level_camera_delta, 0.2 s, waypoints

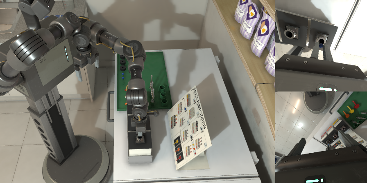R -236 892 945, 0 100 0, 58 0 82, 110. L 15 1196 798, 0 100 0, 5 0 -100, 15. Base. Camera 1434, 0 74 67, 100 0 0

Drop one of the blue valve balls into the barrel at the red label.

R500500499 L500503500500500500498 B500500500
